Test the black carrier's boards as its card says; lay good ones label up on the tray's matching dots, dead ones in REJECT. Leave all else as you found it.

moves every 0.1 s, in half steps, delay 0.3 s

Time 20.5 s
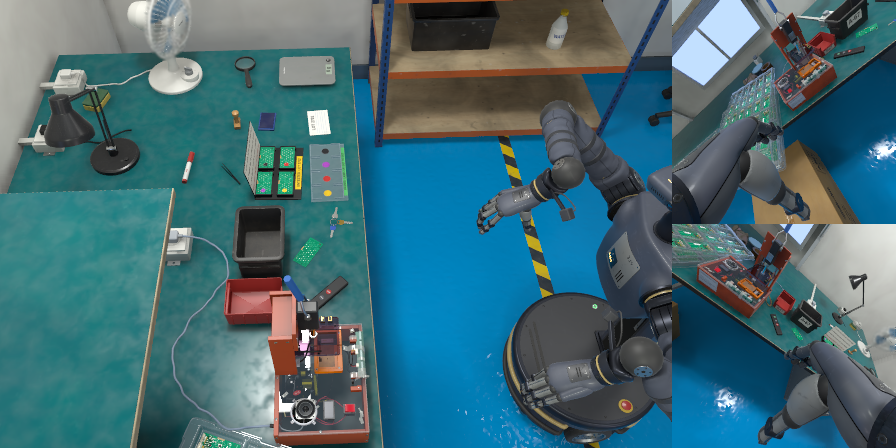C554 R609802468500600500400500498096t515488623i521606624m504606625r487607622l472604602e652778544 L617802363500600500600500502096t515512623i521394624m504394625r487393622l472396602e695806339

hold
Lm500502500
Li498500500m500519499r500511501l500502501
Li496500500m500544485r500542494l502524507
Li495500500m501555462r502563467l506554496
Lm502541456r503551448l507561468
Li498500500m502518469l505539455
Lm501504487l501510465
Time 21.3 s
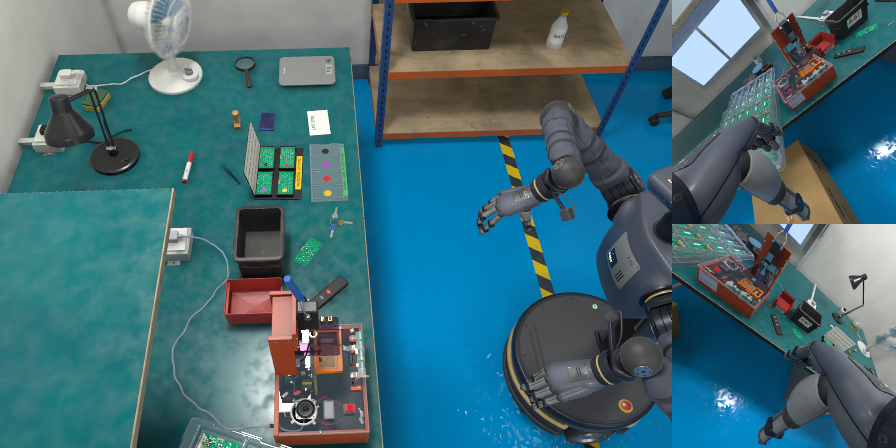C554 R609802468500600500400500498096t515488623i521606624m504606625r487607622l472604602e652778544 L617802363500600500600500502080t515512623i517394624m504439609r488437613l474423609e695806339

Lm500501494l500499484
Lm500500496r500499495l500499494
Rm500498500 Lm500500497
Ri498500500m500481499r500489501l500498501
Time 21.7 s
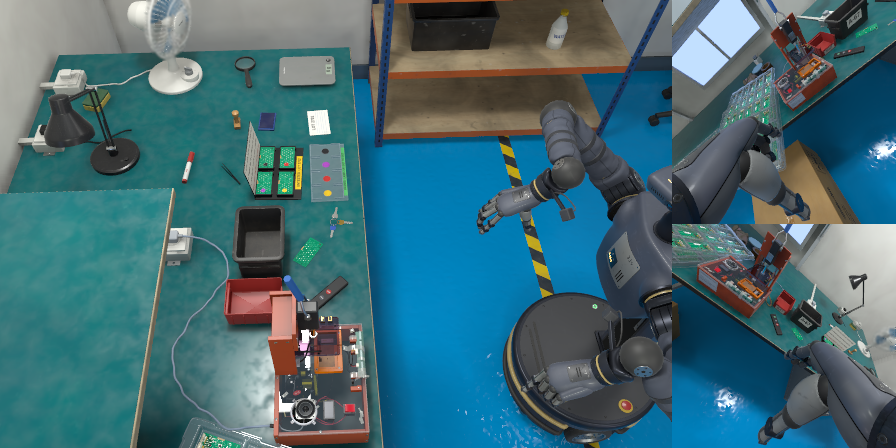C554 R609802468500600500400500498096t515488623i521606624m504606625r487607622l472604602e652778544 L617802363500600500600500502071t515512623i515395624m506457578r490461571l478461563e695806339

Ri496500500m500456485r500458494l502476507
Ri495500500m502445462r502437467l506446496
Rm502459456r503449447l507439468
Ri498500500m502482469r502477457l505461455
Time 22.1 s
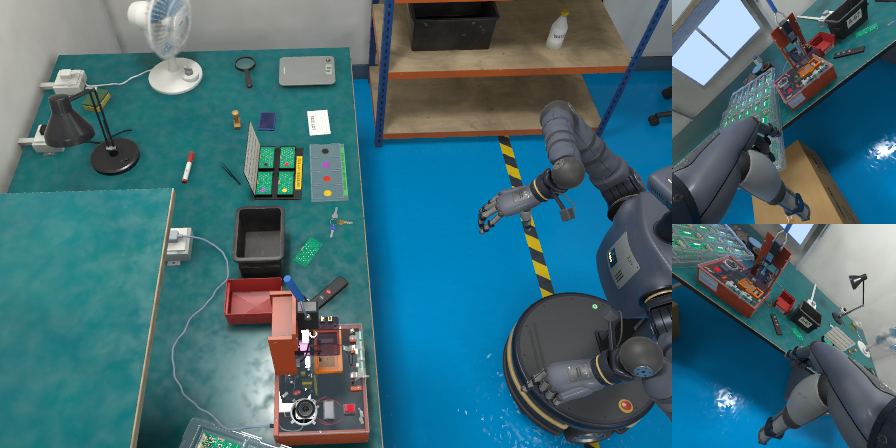C554 R609802468500600500400500498092t515488623i519606624m504584623r487590622l472598605e652778544 L617802363500600500600500502071t515512623i515394624m506457575r490460566l478461560e695806339

Rl501489465
Rm500499494l500500486
Rm500500495r500500498l501500496
R500498500r500500498l501500498 L500498500
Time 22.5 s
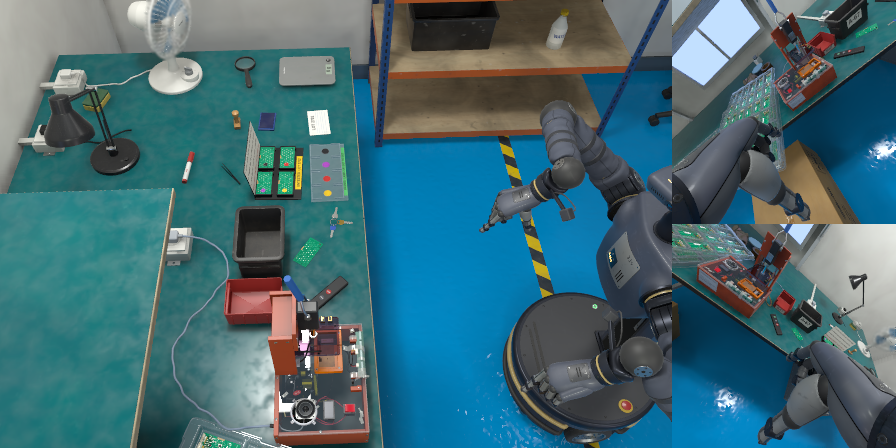C554 R609802468500600500400500498071t515488623i516605624m506543579r490539571l479538566e652778544 L617802363500600500600500502071t515512623i515394624m506457575r490460566l478461560e695806339

R500492500r500500498l501500498e500492500 L500492500e500492500
R500482500r500500498e500482500 L500482500e500482500
R502474500r500500498l500500499e500472500 L502472500e500474500
R502466500e500466502 L502466500e500466500
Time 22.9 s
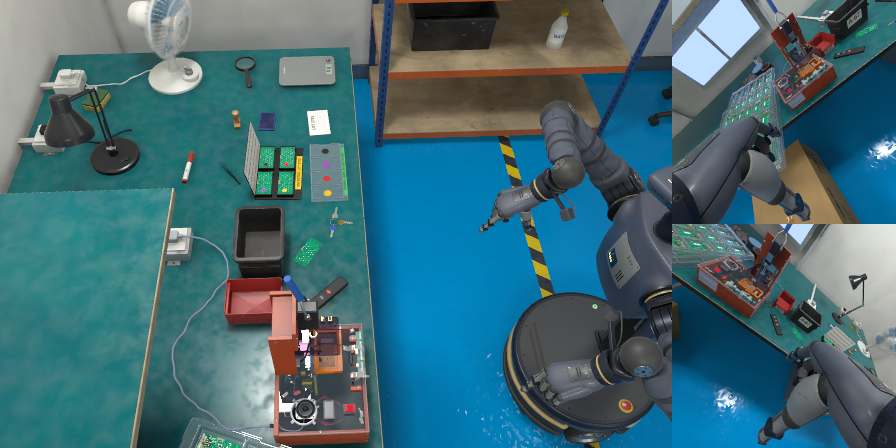C554 R609801468500600500400500498072t515488623i515605624m506543574r490539569l479538562e652778544 L617801363500600500600500502071t515512623i515394624m506457575r490460566l478461560e695806339

R500458500r500501499l500501499e500460500 L500460500e500460500
R500452502r500501499e500456498 L500452500e498454502
R500446502e503454496 L500446502e497450504
R500450500e502456498 L500450502e498454502
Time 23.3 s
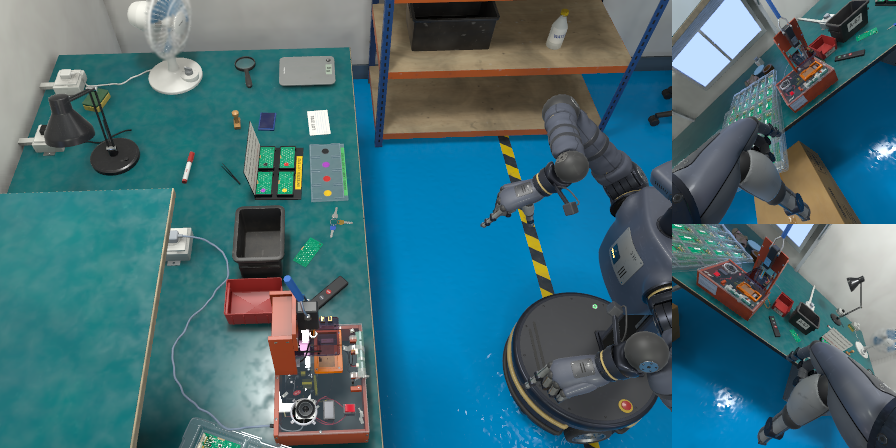C554 R609795468500600500400500498072t515488623i515605624m506543574r490539567l479538561e652773544 L617795363500600500600500502071t515512623i515394624m506457575r490460566l478461560e695801339

R502458500e500458500 L500458500e500458500
R500462500e500460502 L500462500e500460498
R500460500e500458500 L500460500e500458500
R500456500e500458500 L502456500e500458500
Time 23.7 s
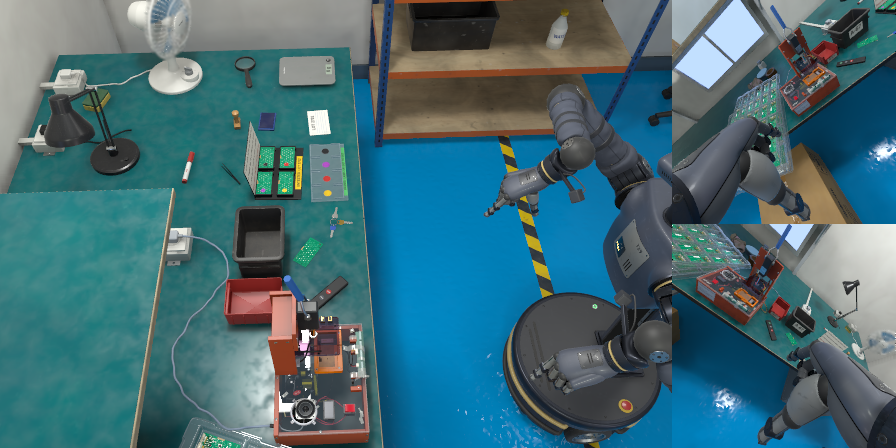C554 R609783468500600500400500498072t515488623i515605624m506543574r490540567l479539560e652761544 L617784363500600500600500502071t515512623i515394624m506457575r490460566l478461560e695789340

R500458500e500458500 L502458500e500458500
R500458500e500458500 L500458500e500458500
R500460500e500460502 L500460500e500458500
R500456500e500458500 L500456502e500458500
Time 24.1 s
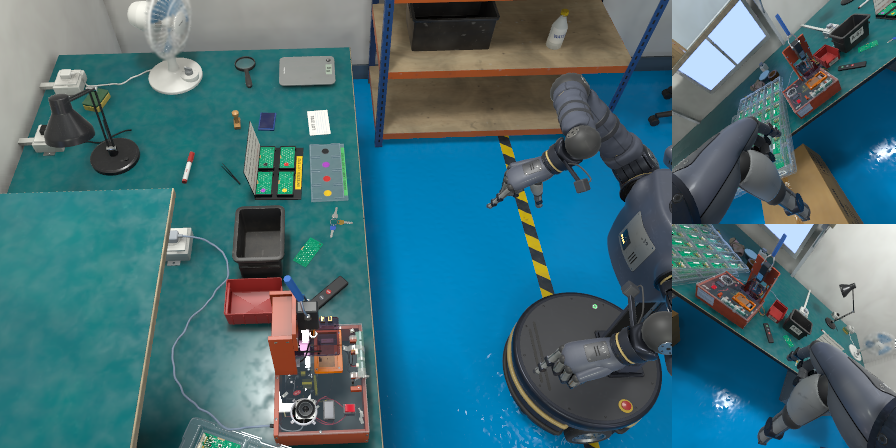C554 R609774468500600500400500498072t515488623i515605624m506543574r490540567l479539560e652752544 L617775363500600500600500502071t515512623i515394624m506457575r490460566l478461560e695780340

R502458502e500458502 L500458502e500458500
R502456502e500458500 L500456500e500456500
R500458500e500458500 L500458500e500458500
R500460500e500458500 L500460500e500460500
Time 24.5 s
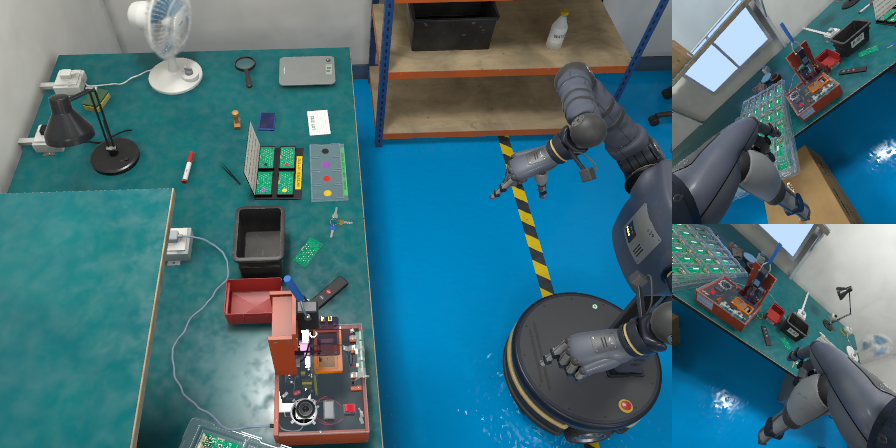C554 R609765468500600500400500498072t515488623i515605624m506543574r490540567l479539560e652743544 L617766363500600500600500502071t515512623i515394624m506457575r490460566l478461560e695771340

R500460500e500458500 L500460500e500460500
R500460500e500460502 L500460500e500460500
R500458500e500458500 L502458502e500458500
R500458500e500458500 L502456500e500458500
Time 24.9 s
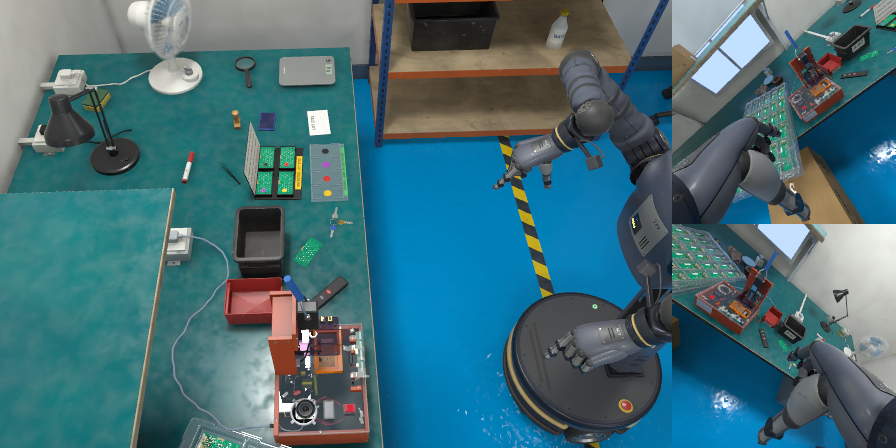C554 R609757468500600500400500498072t515488623i515605624m506543574r490540567l479539560e652734544 L617757363500600500600500502071t515512623i515394624m506457575r490460566l478461560e695762340

R500458500e500458500 L500456500e500458500
R502458500e500458502 L500460500e500458500
R500458502e500458502 L500458500e500458500
R500458502e500458502 L500458500e500458500
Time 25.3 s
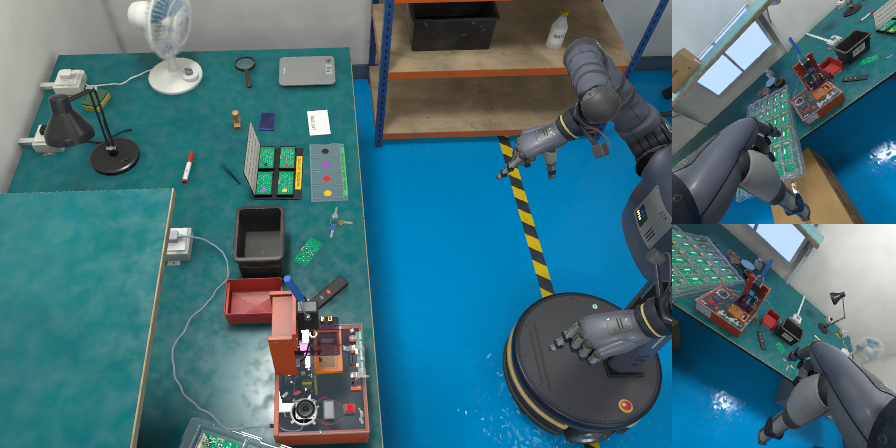C554 R609748468500600500400500498072t515488623i515605624m506543574r490540567l479539560e652725544 L617748363500600500600500502071t515512623i515394624m506457575r490460566l478461560e695753340

R500458500e500458500 L500458502e500458500
R500456500e500458500 L500456502e500458500
R500458500e500458500 L502456500e500458500
R502462500e500458502 L502462500e502460498
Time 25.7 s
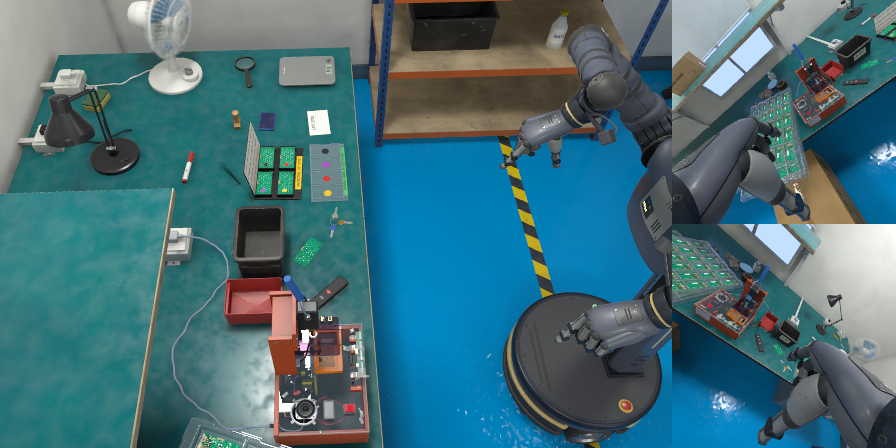C554 R609739468500600500400500498072t515488623i515605624m506543574r490540567l479539560e652716544 L616739363500600500600500502071t515512623i515394624m506457575r490460566l478461560e695744340

R502468500e497460504 L500468500e505464497
R500476502e497470504 L500476500e505472497
R498486502e500484502 L500486500e502484498
hold
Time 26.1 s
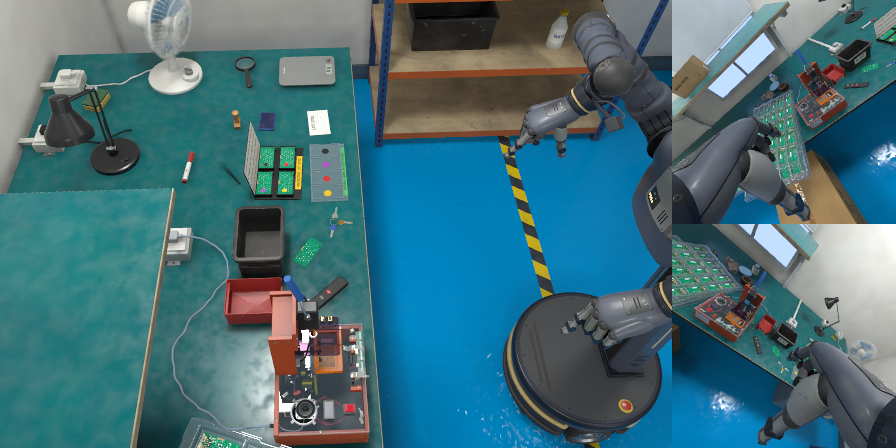C554 R609730468500600500400500498072t515488623i515605624m506543574r490540567l479539560e652707544 L617731364500600500600500502071t515512623i515394624m506457575r490460566l478461560e695735339

hold
L500498500
hold
R502498500
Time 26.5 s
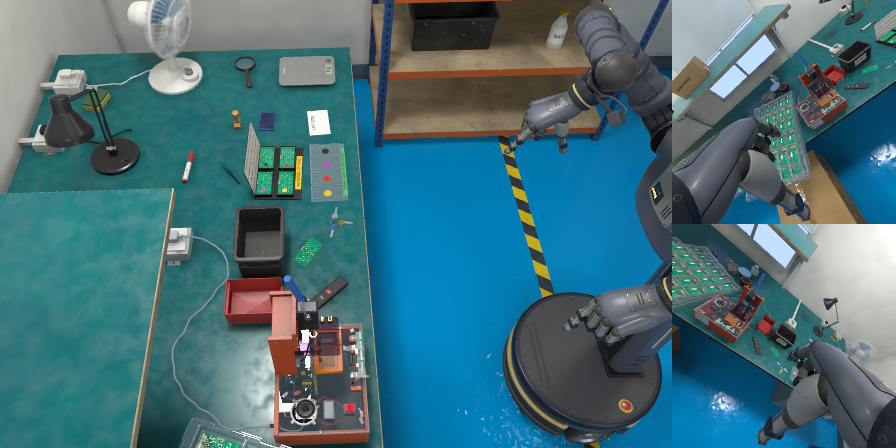C554 R609729468500600500400500498072t515488623i515605624m506543574r490540567l479539560e652705544 L617729363500600500600500502071t515512623i515394624m506457575r490460566l478461560e696733339

B501500499
B506500493
B515500482
B526499469
L487502506 B536499456
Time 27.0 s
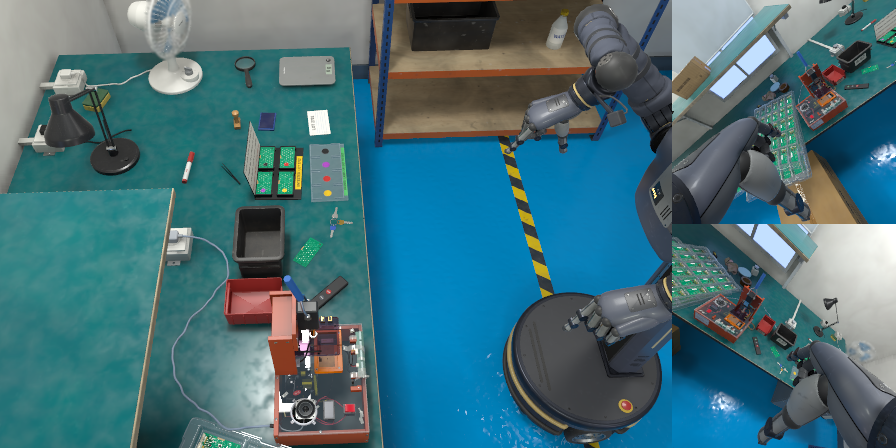C554 R609729469500600500400500498072t515488623i515605624m506543574r490540567l479539560e652705545 L616729364500600500600500502071t515512623i515394624m506457575r490460566l478461560e694733339

R486504508 B545498447
B552497438
L495500505 B558496431
R501500506 B563496427
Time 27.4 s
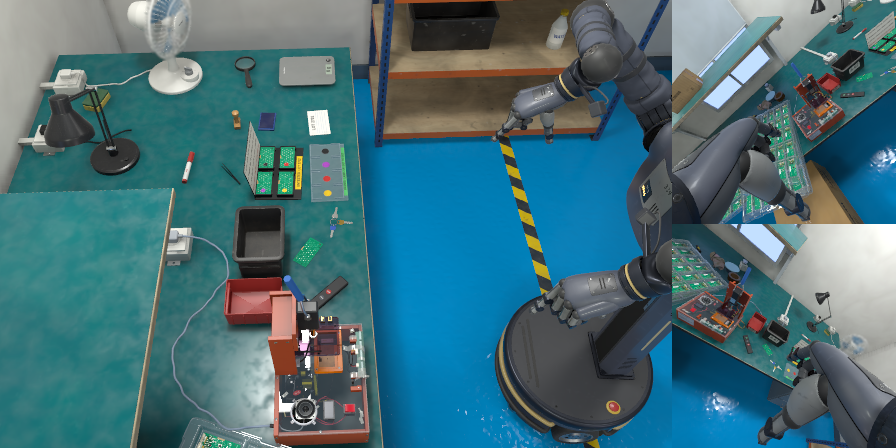C554 R597728481500600500400500508072t515488623i515605624m506543574r490540567l479539560e647705554 L594729376500600500600500492071t515512623i515394624m506457575r490460566l478461560e664733345

B566496424
B566495422
B565495422
B563495426
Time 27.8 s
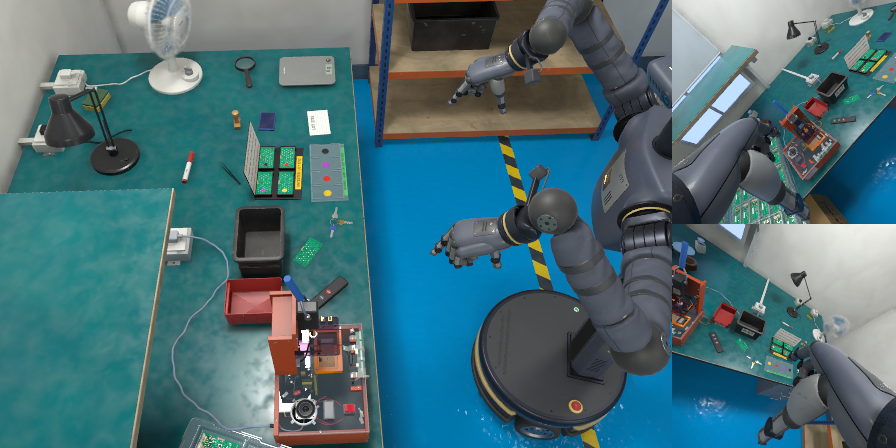C554 R577728511500600500404500529072t515488623i515605624m506543574r490540567l479539560e640705573 L551729409500600500596500471071t515512623i515394624m506457575r490460566l478461560e612733365

L507496503 B560496432
B554496438
R505498497 B546497446
L505498495 B538498456
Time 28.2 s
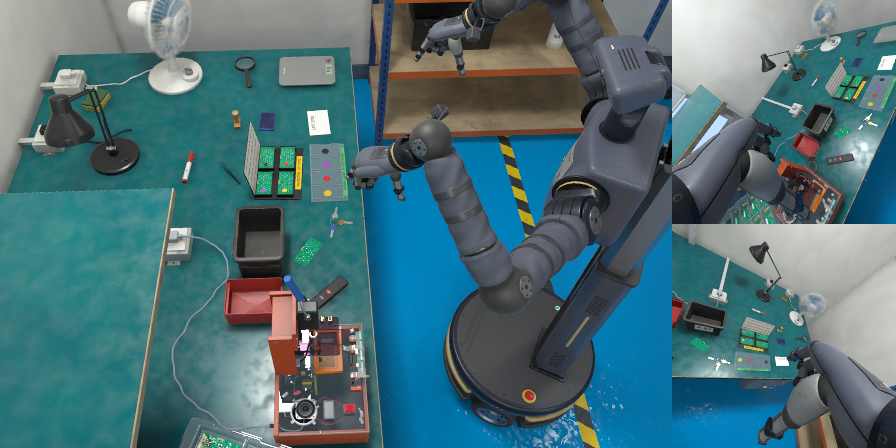C554 R561729548500600500413500550072t515488623i515605624m506543574r490540567l479539560e638705593 L513729455500600500587500450071t515512623i515394624m506457575r490460566l478461560e564733397

B529498469
R506496491 B518499479
L506496491 B508499491
L507496487 B502499502
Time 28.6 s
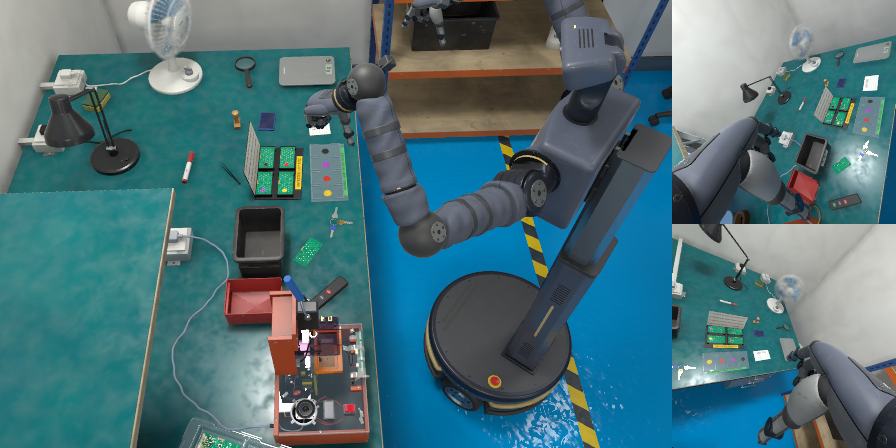C554 R556729575500600500422500563072t515488623i515605624m506543574r490540567l479539560e639705606 L494729490500600499578499437071t515512623i515394624m506457575r490460566l478461560e538733421

B502499511
R501498496 B505499521
B508499531
B511500542
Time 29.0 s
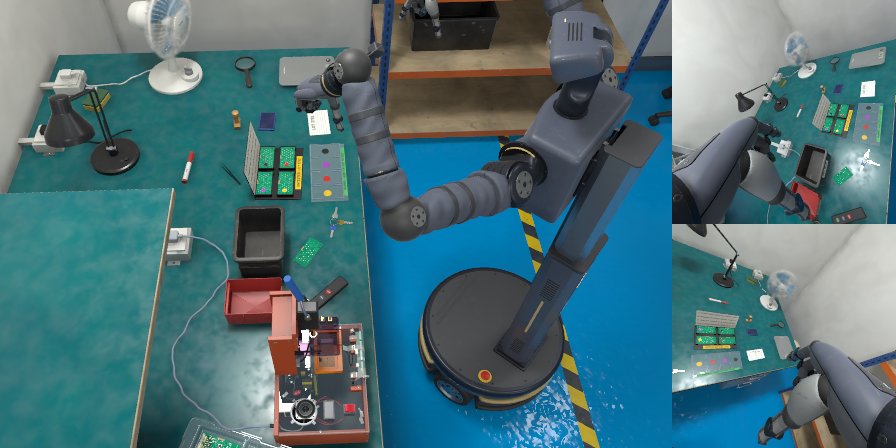C554 R555729578500600500423500564072t515488623i515605624m506543574r490540567l479539560e637705607 L492729493500600500577500436071t515512623i515394624m506457575r490460566l478461560e537733423

R496502501 L496502499 B513500551
R499498496 B515500559
B516500566
R501498496 B518500574
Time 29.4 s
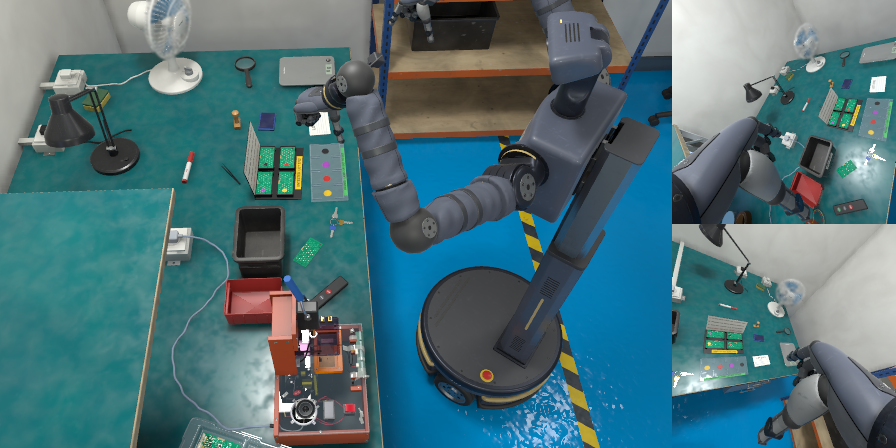C554 R545729571500600500417500556072t515488623i515605624m506543574r490540567l479539560e621705607 L491729481500600500583500444071t515512623i515394624m506457575r490460566l478461560e542733413

L500500500 B519501580
B520501584
B521501587
R501500496 L503500496 B521501588
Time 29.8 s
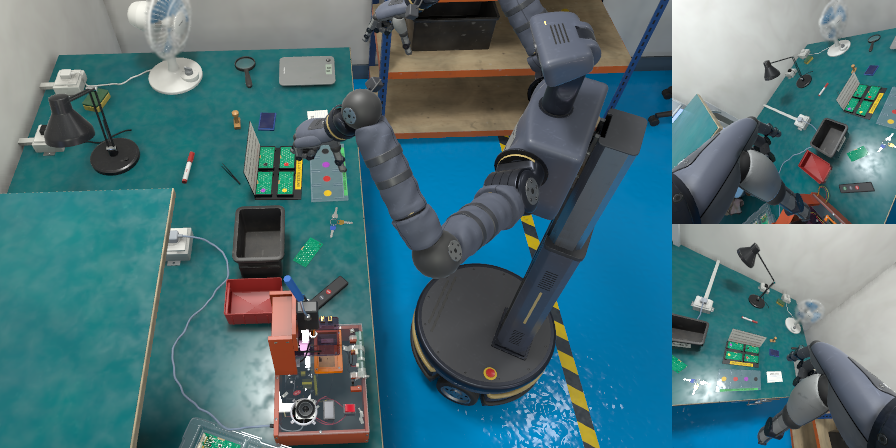C554 R528729553500600500408500540072t515488623i515605624m506543574r490540567l479539560e595705603 L492729455500600500592500460071t515512623i515394624m506457575r490460566l478461560e556733398

B521502590
B521502589
B521502586
B520502582
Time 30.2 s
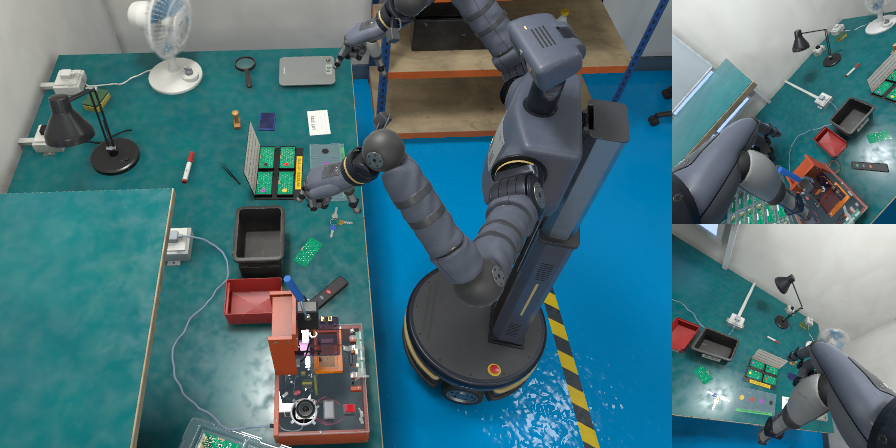C554 R512729527500600500401500517072t515488623i515605624m506543574r490540567l479539560e564705592 L500729423500600500599500483071t515512623i515394624m506457575r490460566l478461560e576734383

B519501577
R502498502 B518501571
B516501565
L500498502 B514501558
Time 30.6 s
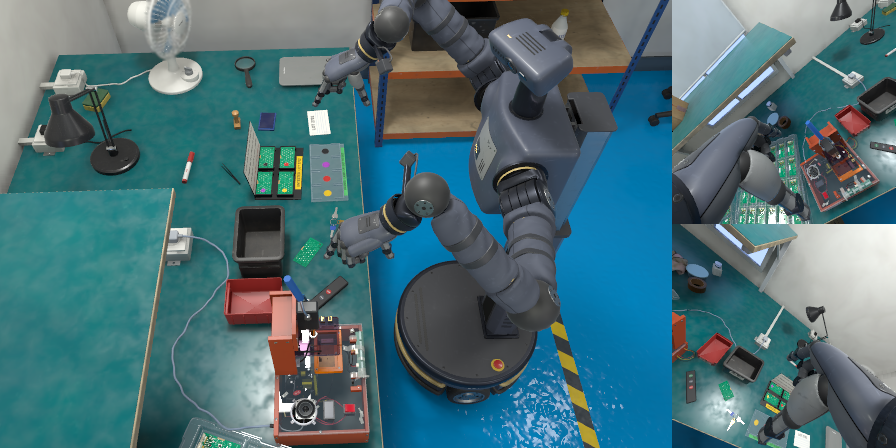C554 R502729498500600500400500493072t515488623i515605624m506543574r490540567l479539560e539705574 L516729394500600500600500507071t515512623i515394624m506457575r490460566l478461560e599734374

B512501548
B510501538
R501500504 L499500504 B508501529
B505500518
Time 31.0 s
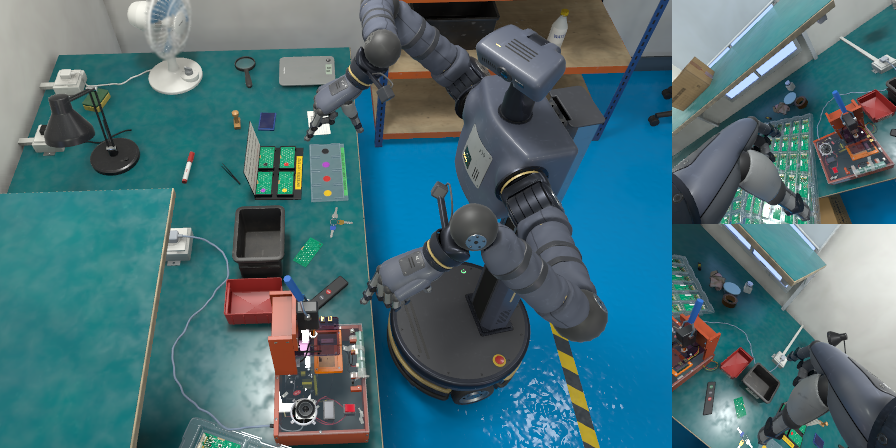C554 R500729476500600500403500475072t515488623i515605624m506543574r490540567l479539560e523705558 L532729376500600500597500525071t515512623i515394624m506457575r490460566l478461560e616733371

R499500504 L499498504 B502500508
R499498506 L499498504
L499498504
R502500502
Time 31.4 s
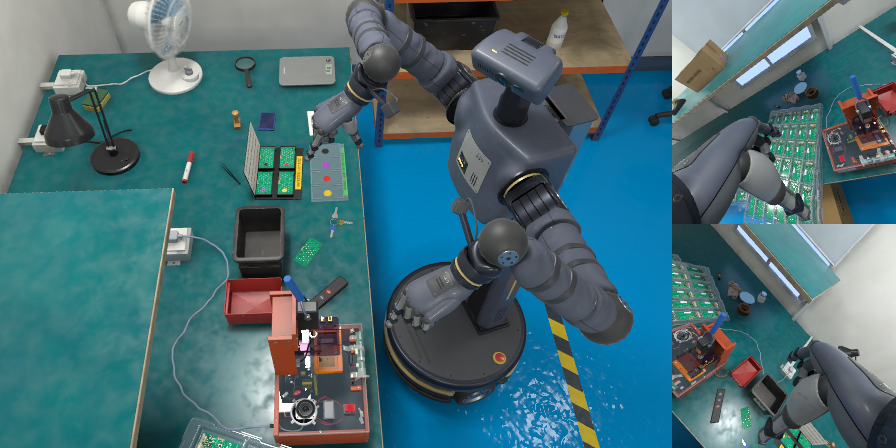C554 R500729466500600500405500468072t515488623i515605624m506543574r490540567l479539560e518705552 L539729369500600500595500532071t515512623i515394624m506457575r490460566l478461560e622733370

hold
hold
hold
hold
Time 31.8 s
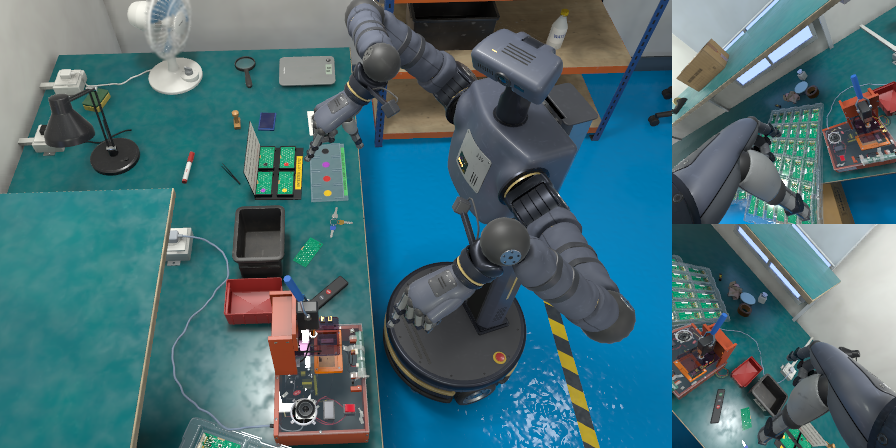C554 R500729467500600500405500468072t515488623i515605624m506543574r490540567l479539560e518705552 L539729370500600500595500532071t515512623i515394624m506457575r490460566l478461560e622733370

hold
R493512505496498501500t500506502i500494502 L498508508502502500500t500494502i500506502
R482528509491496502500t500512501i500489501 L495518517504502501500t500488501i500511501
R468552518485494503500i500488501 L488534530506506501500i500512501
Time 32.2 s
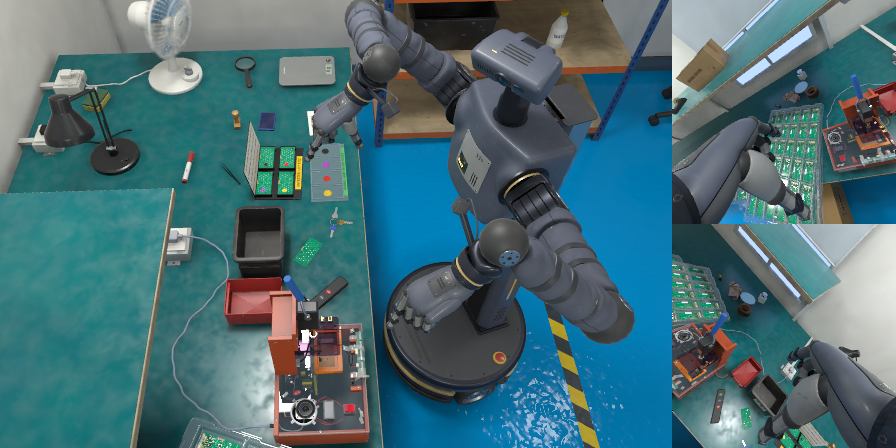C554 R500729467500600500405500468072t515488623i515605624m506543574r490540567l479539560e518705552 L539729369500600500595500532071t515512623i515394624m506457575r490460566l478461560e621733370

R454570526478492506500t500511500i500489500 L483548546508508502500t500489500i500511500
R445584530474490507500t500511500i500488500 L481560555512510502500t500489500i500512500
R443588530472490507500t500512500i500488500e471576586 L480564559512510502500t500488500i500512500
R446590528470490506500t500512500i500489500e479580586 L480568559514510503500t500488500i500511500
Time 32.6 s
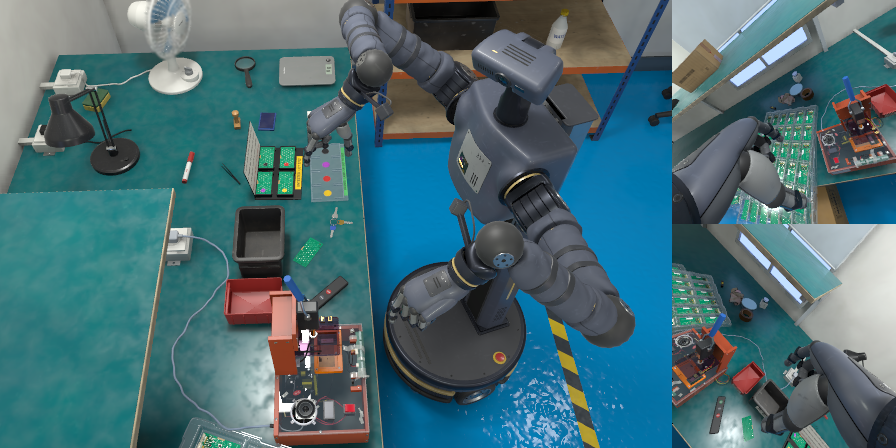C554 R494739470497599490407493464052t515501624i516592625m506543574r490540567l479539560e512713562 L537736375499600504596499528052t515499624i516408625m506457575r490460566l478461560e623737369

R446590528472490507500t500511500i500488500 L482568560514512503500t500490500i500505500
R446592528472490509500t500510500i500488500 L482568560514512503500t500497500i500505500
R446592528472490509500t500509500i500488500 L480568559514512503500t500498500
R445592530472490507500t500509500i500488500 L478568559514510503500i500503500l500500499
